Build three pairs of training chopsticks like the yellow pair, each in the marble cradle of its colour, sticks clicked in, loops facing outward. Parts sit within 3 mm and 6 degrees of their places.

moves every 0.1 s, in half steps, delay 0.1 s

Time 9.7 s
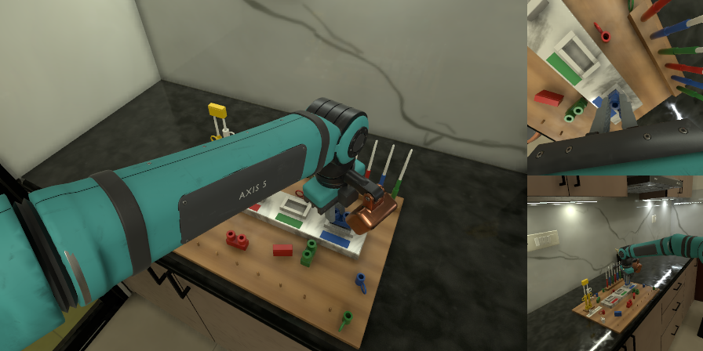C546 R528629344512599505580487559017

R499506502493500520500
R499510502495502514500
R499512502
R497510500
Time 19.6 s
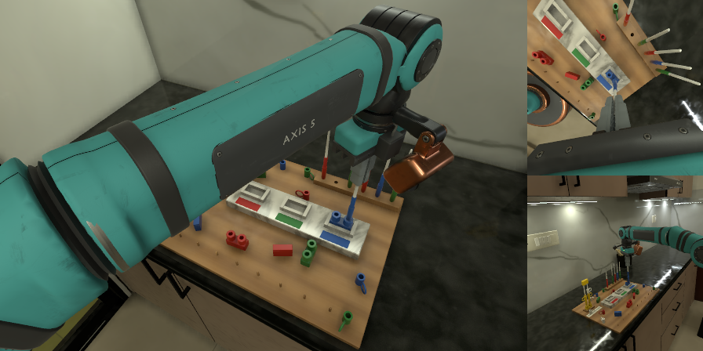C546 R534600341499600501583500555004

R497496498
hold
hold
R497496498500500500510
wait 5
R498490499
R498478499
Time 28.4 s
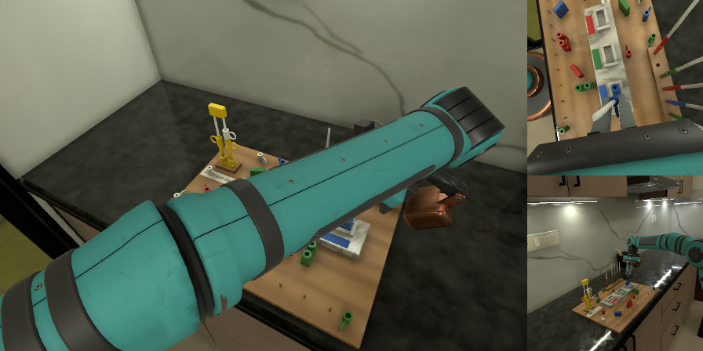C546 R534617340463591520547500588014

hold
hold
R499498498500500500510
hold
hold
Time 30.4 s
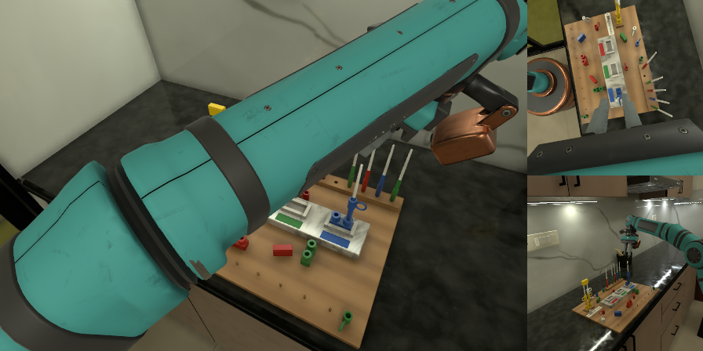C546 R533578342465592519548500588024

R434576571487498471500
R432592572486496469500
R434594573484496470500
R436596571485496472500
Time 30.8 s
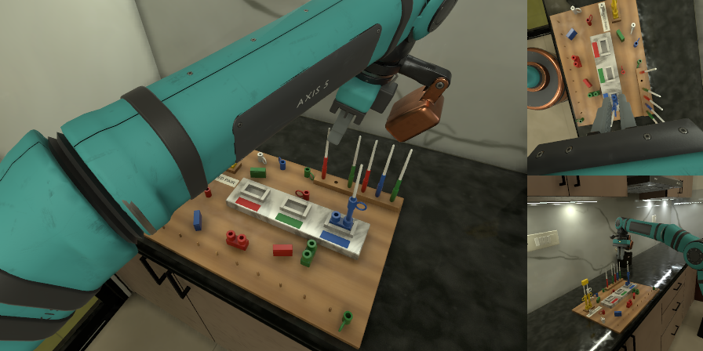C546 R523586354479597511546500589014

R439602566486498473500
R445610556490498476500
R461620539493498481500
R476626523
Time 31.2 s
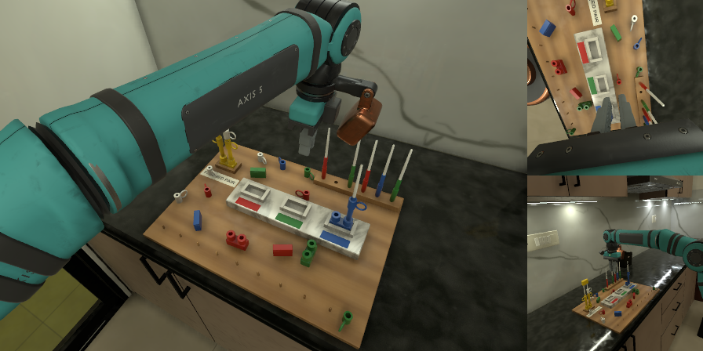C546 R513604366495600502544500590014

R490622507
R495610503
R497586499
R497562499
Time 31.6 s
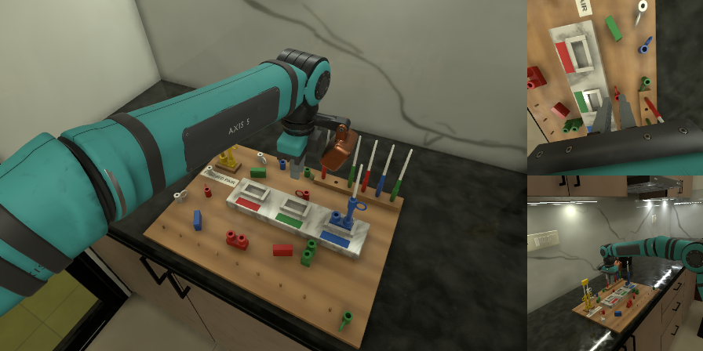C546 R510623369500600500543500590014

R498534496
R498516496
hold
hold
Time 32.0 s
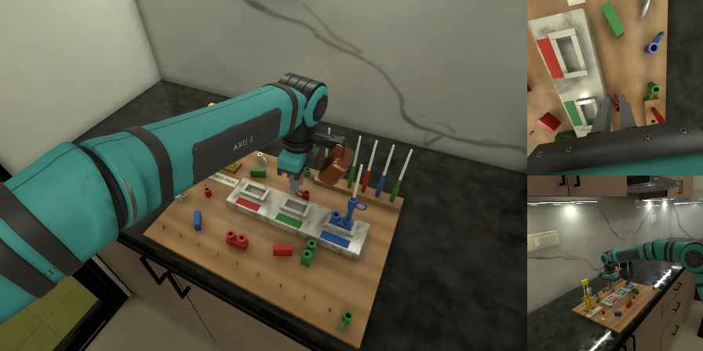C546 R510634369500600500543500590014

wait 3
R498504501
R500514500499502498500
R500526500
R499532498
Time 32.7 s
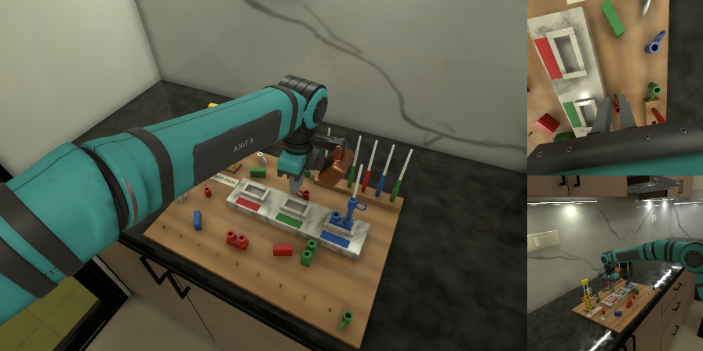C546 R510635369500600500543500590014

R496528497
R496522497
R497510499
hold
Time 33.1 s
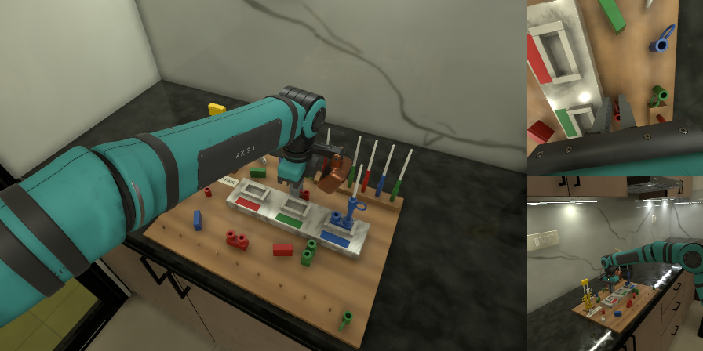C546 R510641369500600500544500590014

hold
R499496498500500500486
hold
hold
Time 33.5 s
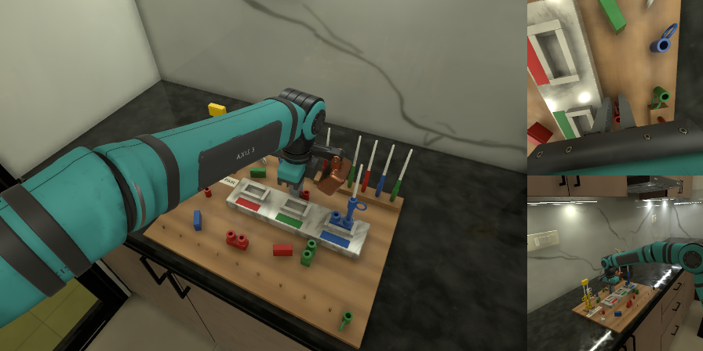C546 R510642369500600500544500590004

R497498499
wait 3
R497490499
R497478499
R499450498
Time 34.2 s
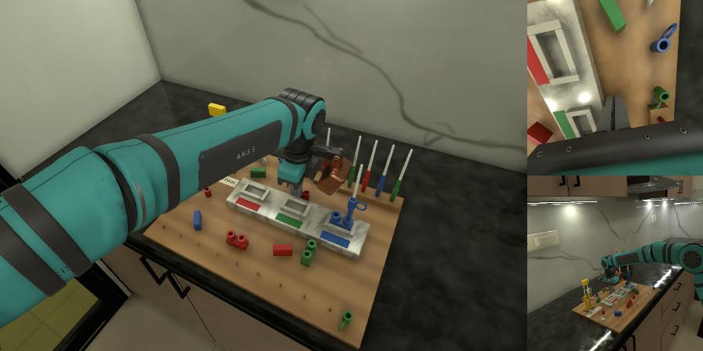C546 R510641369500600500544500590003

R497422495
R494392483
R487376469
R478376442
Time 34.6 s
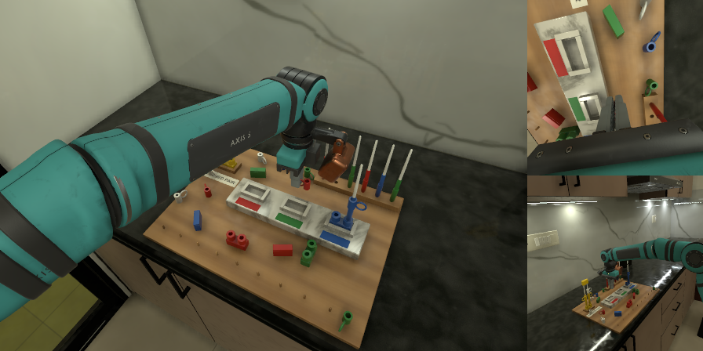C546 R510628367500600500544500590004

R468384418500502500500
R463398398
R466408387
R489426380498502501500
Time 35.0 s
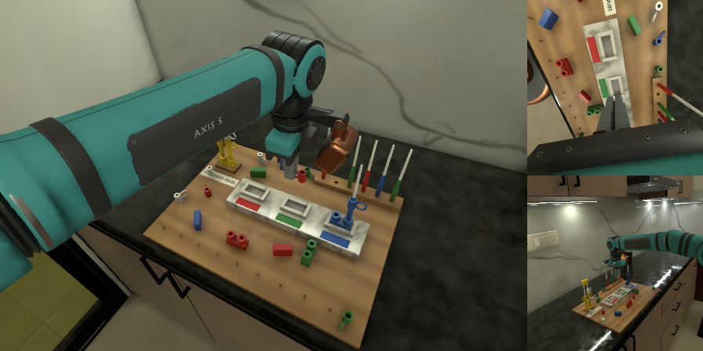C546 R505609354501600500545499589003

R517446373
R545474372498504501500
R563502378
R560548399
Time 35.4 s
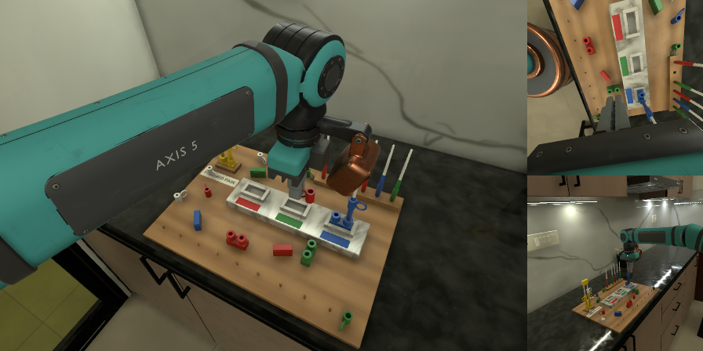C546 R508601332500600500546500589003

R548586427499502498500
R526620459
R510632481
R501628493
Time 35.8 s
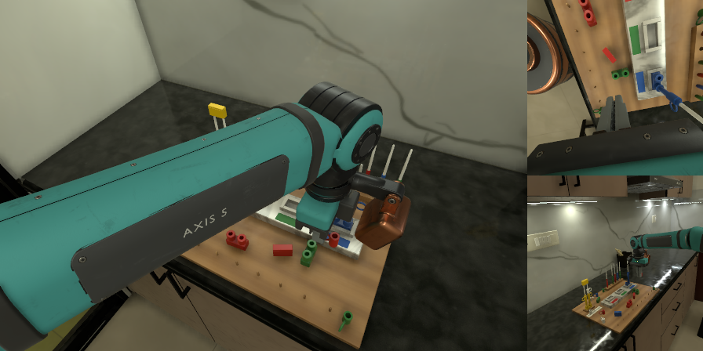C546 R516613321500600500547500588003

R496612497
R497586499
R497562499
R499536498
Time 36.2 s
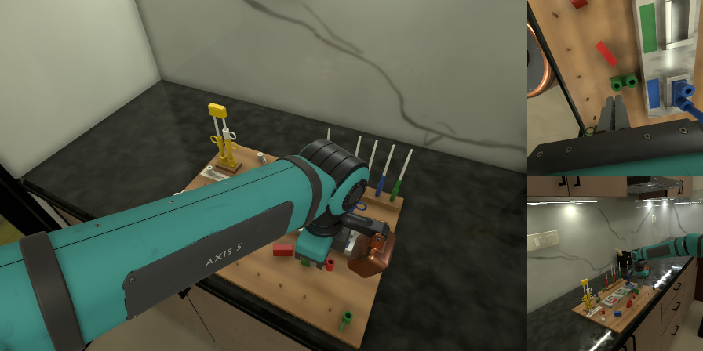C546 R516635320500600500547500588003

R499518498
hold
R497500499
R497498499
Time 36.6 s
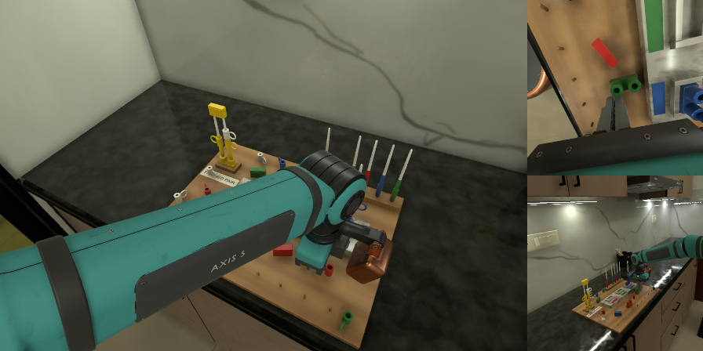C546 R516639320500600500547500588003

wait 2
R499500498
R499506498
R499510498
R497512499
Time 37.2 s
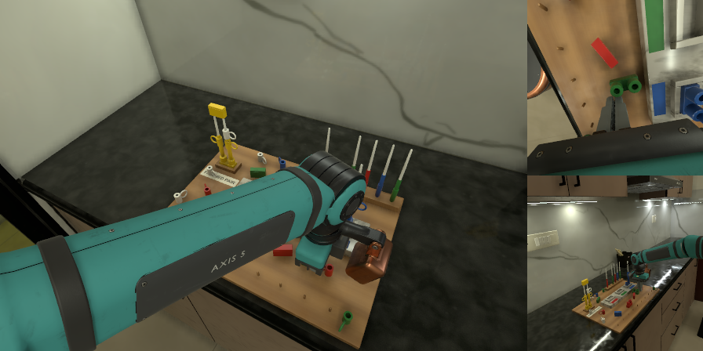C546 R516639320500600500547500588003

R497508499
R497506499
hold
hold
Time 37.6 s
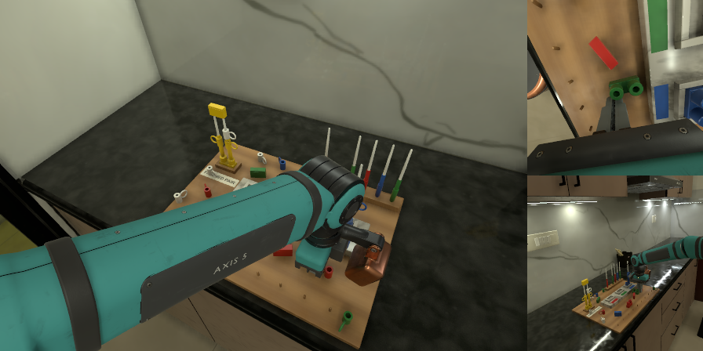C546 R516641320500600500547500588003

hold
R497496499500500500511
hold
hold
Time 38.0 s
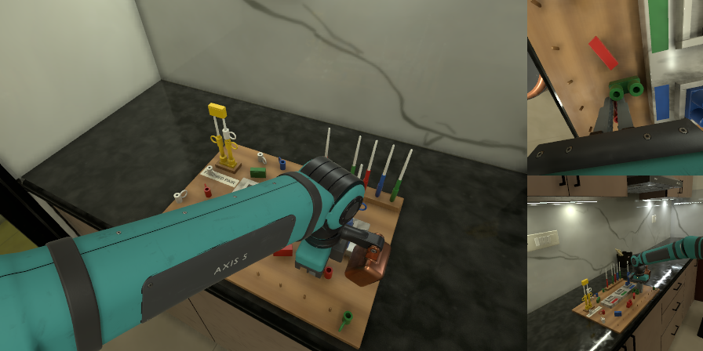C546 R516642320500600500547500588009

R499498498
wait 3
R497490499
R497478499
R497448499
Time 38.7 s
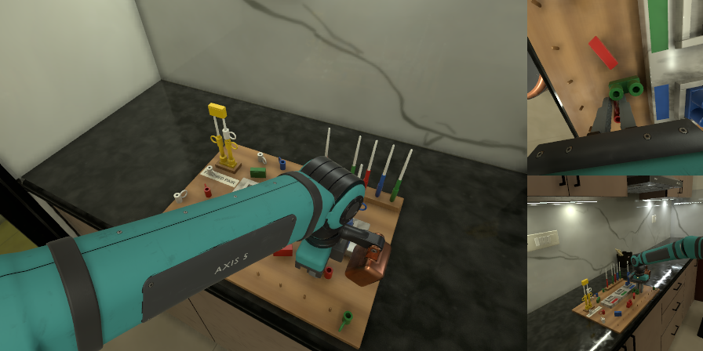C546 R516641320500600500547500588014

R499418498
R499384498
R497364499500496500500
R496352502500482500500
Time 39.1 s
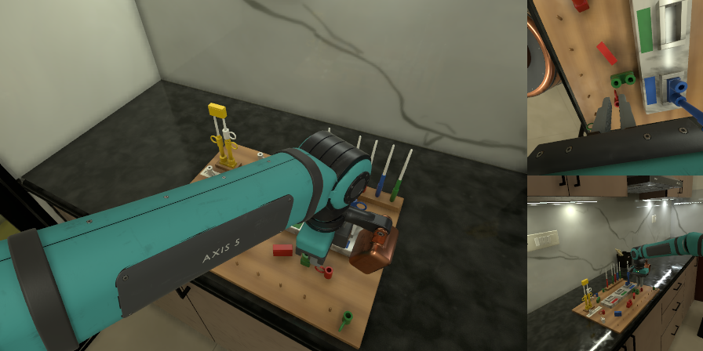C546 R516630320500600500547500588014

R496354505500464500517
R496370509500440500500
R492388512500418500500
R490408516500402500500
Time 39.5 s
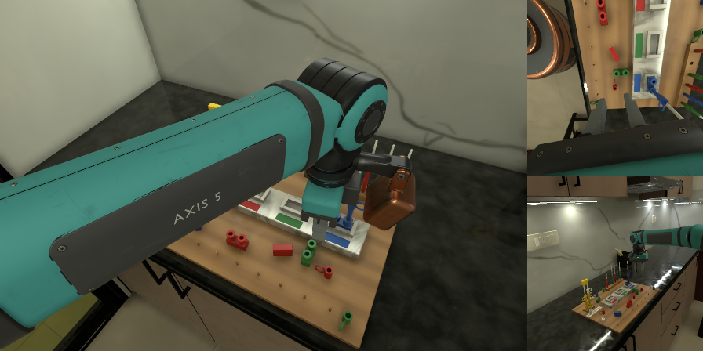C546 R516606321500600500531500595031

R491422516500394500500
R491446516500392502500
R490470517500390502500
R491494516500390500500
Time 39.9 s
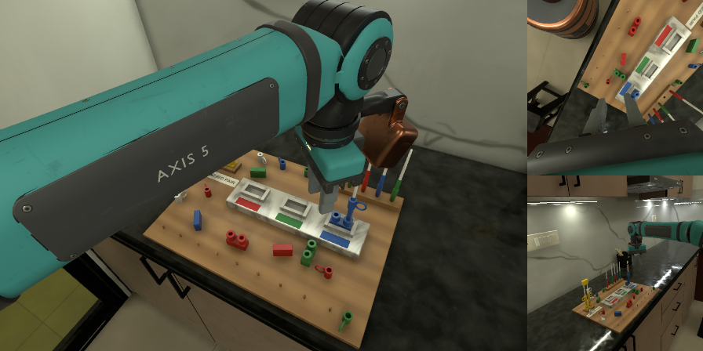C546 R515591324500600500464500593031

R490516515502392501500
R492554511502408501500
R493594510501430501500
R495626506500460500500
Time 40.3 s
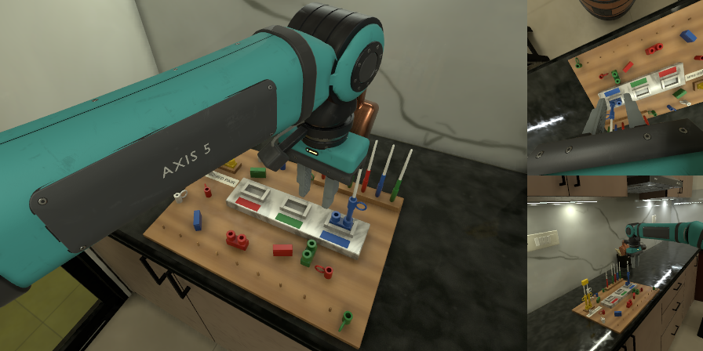C546 R514596327500600500417500556031

R497638502
R497632499
R496616497502500499500
R496590497
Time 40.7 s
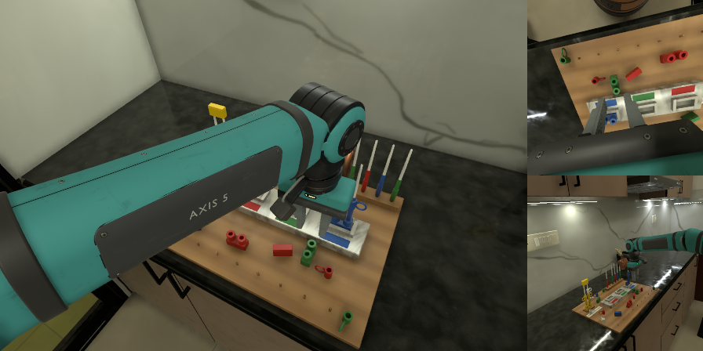C546 R513619328500600500411500545031

R496566497
R497538499
R497520499
hold
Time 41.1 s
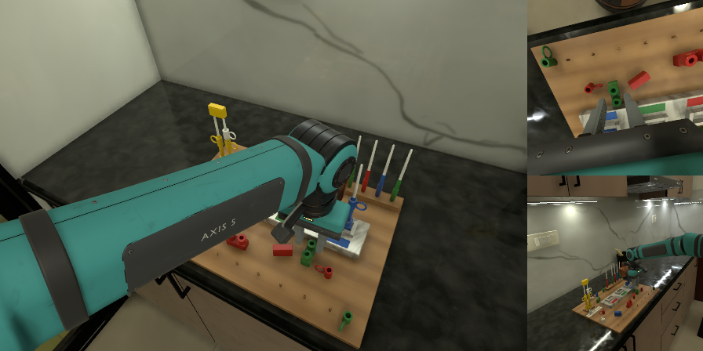C546 R513631327500600500411500545031

R499498498
hold
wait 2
R497506499
R497516499
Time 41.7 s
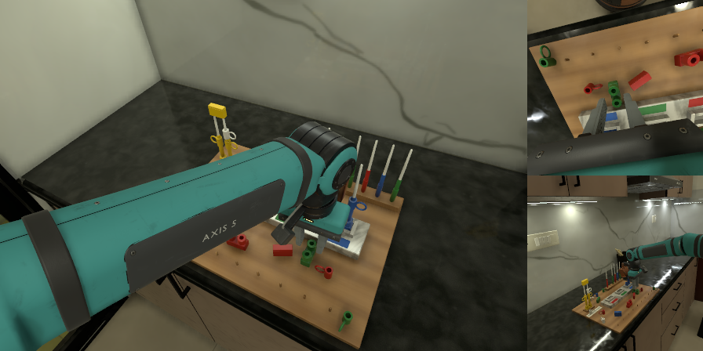C546 R513631327500600500411500545031

R497528499
R497534499
R497532499
R499524498
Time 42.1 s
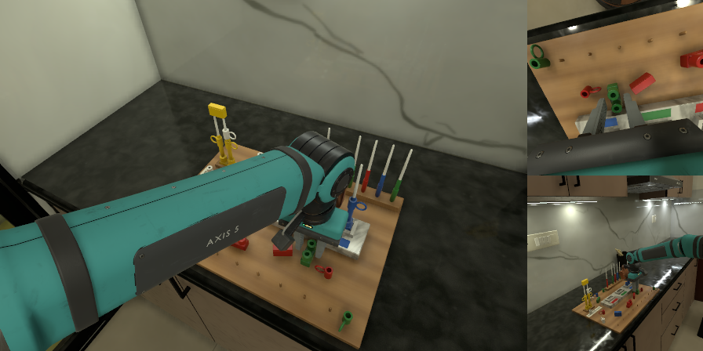C546 R513636328500600500411500545031

hold
hold
R497498499
R497498499500498500469
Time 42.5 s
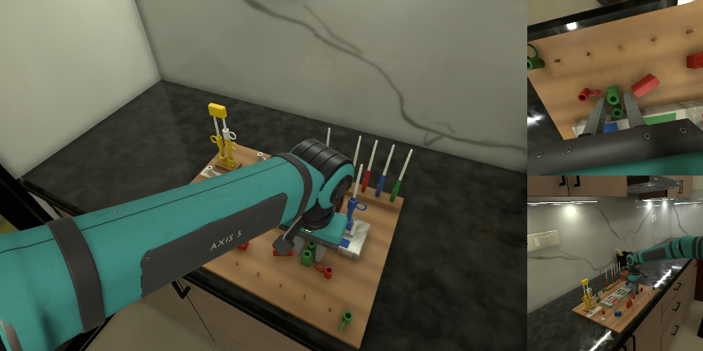C546 R513639327500600500411500545031

hold
hold
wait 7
R498492501
R497480504500496500500
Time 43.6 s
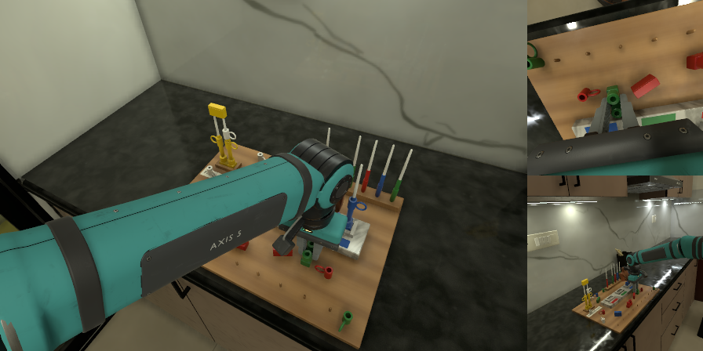C546 R513639327500600500410500545019

R496454511501482497500
R494428519500466496500
R491410533501442493500
R490406545501424491500
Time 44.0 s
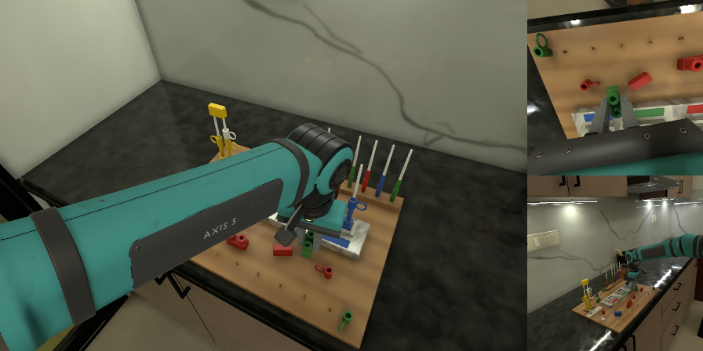C546 R513631330501600500406501533019

R489412555501408489500
R488420559500402488500
R488442562500398486500
R486466563498394486500
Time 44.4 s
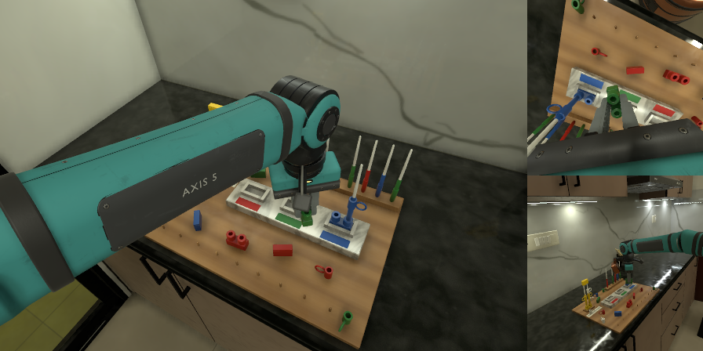C546 R511617339507600503402507480019

R486492563494394486500
R486510562493398486500
R488536553493414485500
R490558540494432489500
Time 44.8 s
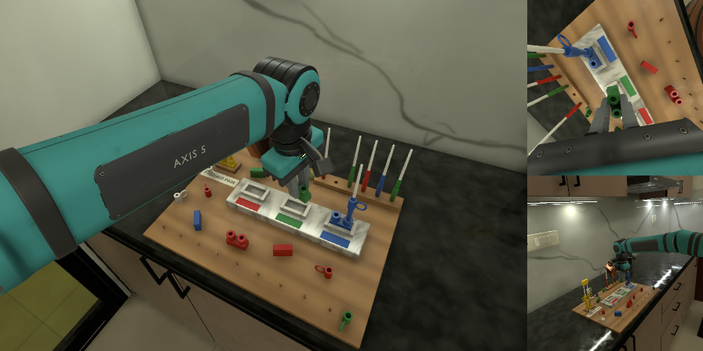C546 R509615349512599505428513432019

R492566522497458493500
R497556509
R497536502
R497518499500498500500
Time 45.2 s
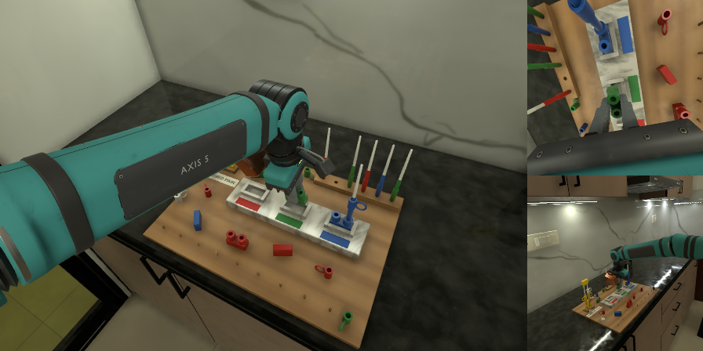C546 R508626355516599507454514412019

hold
hold
hold
R497500499
R497506499
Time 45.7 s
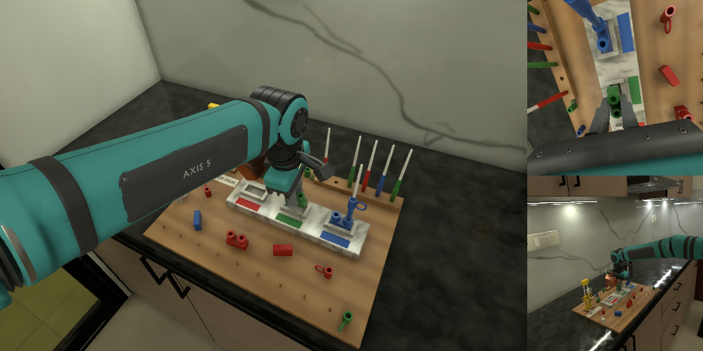C546 R508628355515599507454513412019

R497508499502500499500
R497508499
hold
R495500498501500502500
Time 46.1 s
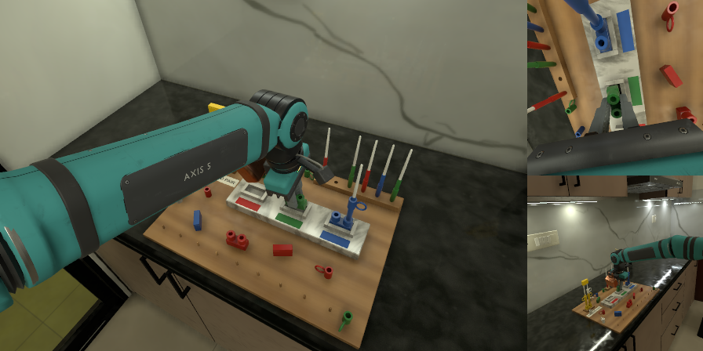C546 R508630355516598508454514412019

R494498497498502505500
R494498497497502508500
R497500499493502513500
R500502500491500518500
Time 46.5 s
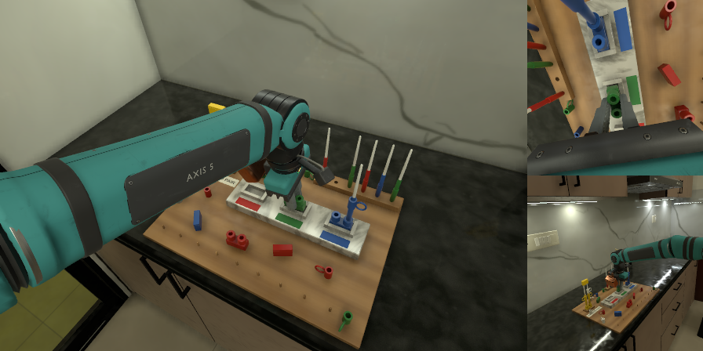C546 R508630354513599507453512412019

R500504500491500521500
R500508500491500521500
R500510500
R500512500
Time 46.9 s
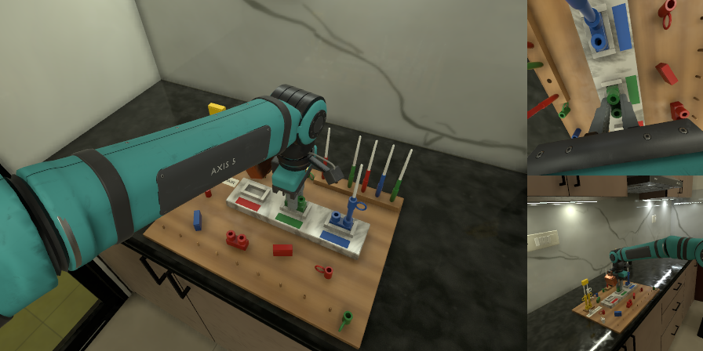C546 R508631355501600501453501412019

R499508498
R497506499
hold
hold
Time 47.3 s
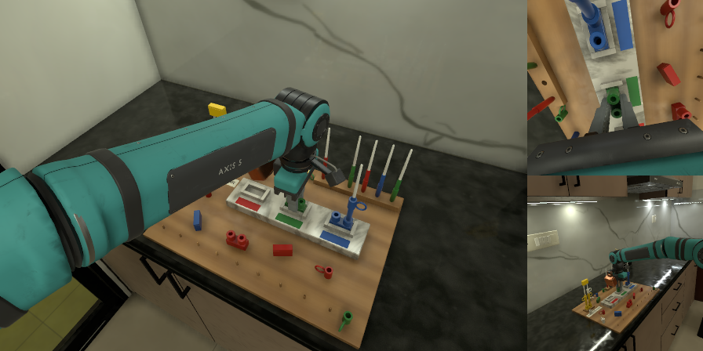C546 R508634355500600500453500412019

hold
R499498498500500500510
hold
hold
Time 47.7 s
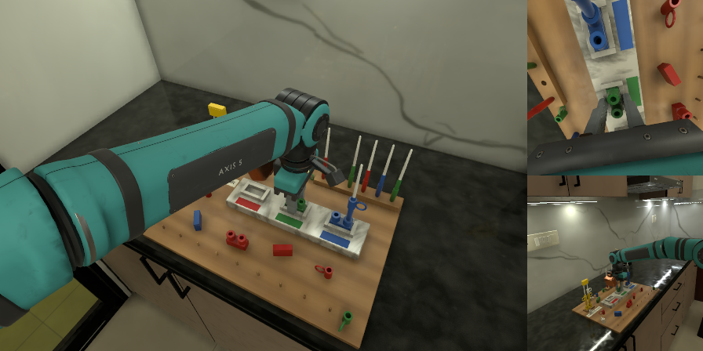C546 R508634355500600500453500412029

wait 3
R497490499
R497480499
R498454501
R498426505
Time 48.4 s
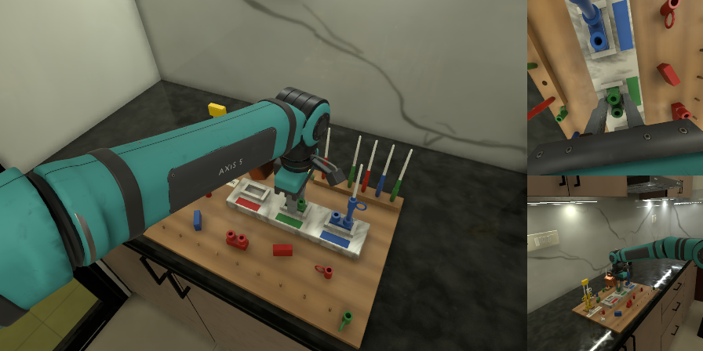C546 R508633355499600500453500412029

R498404526503504501500
R499396553505506504497
R500410589507508508500
R500434615506510510500
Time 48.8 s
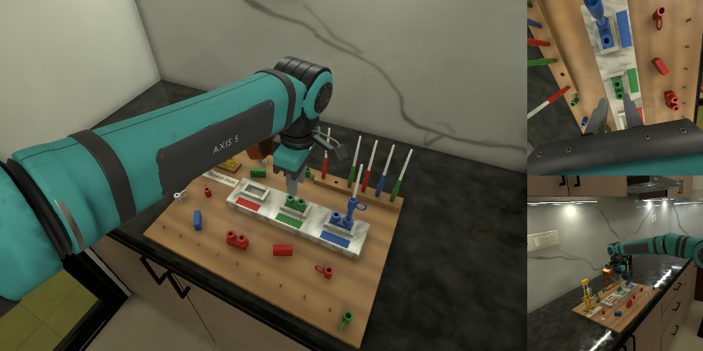C546 R508619358499600501451501413026

R490462631507512512500
R472484633508512514500
R446510621510512513500
R423534605510512512500
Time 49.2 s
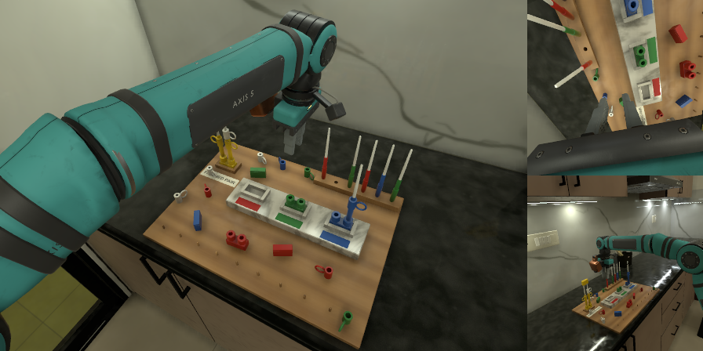C546 R507610379492600505446500416026

R409556590509510511500
R410570577507510510500
R429580559506508508500
R450586540505506506500
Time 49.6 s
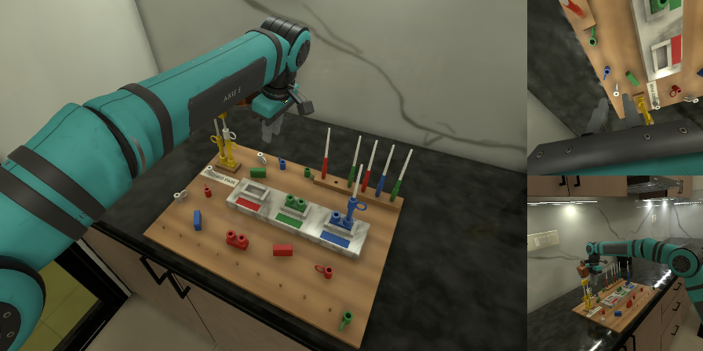C546 R494618396486598511440501420026

R473576521
R485558509
R493534501
R496516498
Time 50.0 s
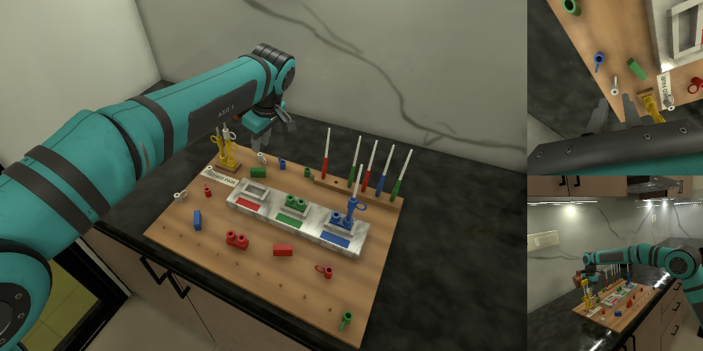C546 R488632402484598513438500421026

R499504498500500500500
R499500498
hold
hold
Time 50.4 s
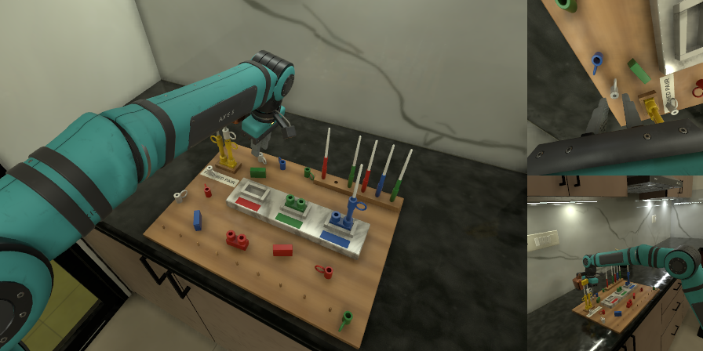C546 R487634402484598513438500421026

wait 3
R497504500
R499514498
R499524498
R499530498
